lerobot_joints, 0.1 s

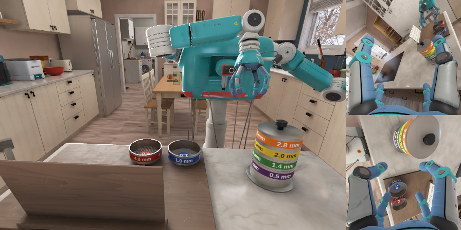R joints 92 24 -63 101 74 -101 139, 432 5 244, 36 0 -93, 63 -74 25, 80, tips 0 -47 123, 47 0 123, 0 46 123, -46 0 123. L joints 9 54 30 102 -55 76 -139, 415 401 340, 47 -88 -9, -88 -47 -3, 126, tips 0 73 123, 73 0 123, 0 -73 123, -73 0 123. Torso joints 547. Base. Camera 1006 -193 375, -93 -7 -35, -7 100 0
{"right_j1.pos": 92.1, "right_j2.pos": 23.9, "right_j3.pos": -63.0, "right_j4.pos": 100.8, "right_j5.pos": 74.2, "right_j6.pos": -100.9, "right_j7.pos": 139.3, "right_grip.pos": 63, "right_thumb_x.pos": 0.0, "right_thumb_y.pos": -46.6, "right_thumb_z.pos": 123.1, "right_index_x.pos": 46.5, "right_index_y.pos": 0.0, "right_index_z.pos": 123.0, "right_middle_x.pos": 0.0, "right_middle_y.pos": 46.3, "right_middle_z.pos": 123.0, "right_ring_x.pos": -46.3, "right_ring_y.pos": 0.0, "right_ring_z.pos": 123.0, "left_j1.pos": 9.2, "left_j2.pos": 54.1, "left_j3.pos": 30.4, "left_j4.pos": 102.5, "left_j5.pos": -54.5, "left_j6.pos": 76.5, "left_j7.pos": -138.6, "left_grip.pos": 100, "left_thumb_x.pos": 0.0, "left_thumb_y.pos": 72.7, "left_thumb_z.pos": 123.1, "left_index_x.pos": 72.8, "left_index_y.pos": 0.0, "left_index_z.pos": 123.1, "left_middle_x.pos": 0.0, "left_middle_y.pos": -72.8, "left_middle_z.pos": 123.1, "left_ring_x.pos": -72.8, "left_ring_y.pos": 0.0, "left_ring_z.pos": 123.1, "t1.pos": 547.0, "forward.pos": 0.0, "left.pos": 0.0, "turn_left.pos": 0.0}

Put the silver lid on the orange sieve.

{"right_j1.pos": 94.3, "right_j2.pos": 27.6, "right_j3.pos": -64.8, "right_j4.pos": 106.8, "right_j5.pos": 78.4, "right_j6.pos": -99.6, "right_j7.pos": 143.6, "right_grip.pos": 63, "right_thumb_x.pos": 0.0, "right_thumb_y.pos": -46.8, "right_thumb_z.pos": 123.1, "right_index_x.pos": 46.4, "right_index_y.pos": 0.0, "right_index_z.pos": 123.3, "right_middle_x.pos": 0.0, "right_middle_y.pos": 46.3, "right_middle_z.pos": 123.3, "right_ring_x.pos": -46.1, "right_ring_y.pos": 0.0, "right_ring_z.pos": 123.2, "left_j1.pos": 9.5, "left_j2.pos": 54.4, "left_j3.pos": 30.4, "left_j4.pos": 102.4, "left_j5.pos": -54.5, "left_j6.pos": 76.4, "left_j7.pos": -138.2, "left_grip.pos": 100, "left_thumb_x.pos": 0.0, "left_thumb_y.pos": 72.7, "left_thumb_z.pos": 123.1, "left_index_x.pos": 72.8, "left_index_y.pos": 0.0, "left_index_z.pos": 123.1, "left_middle_x.pos": 0.0, "left_middle_y.pos": -72.8, "left_middle_z.pos": 123.1, "left_ring_x.pos": -72.8, "left_ring_y.pos": 0.0, "left_ring_z.pos": 123.1, "t1.pos": 543.3, "forward.pos": 0.0, "left.pos": 0.0, "turn_left.pos": 0.0}
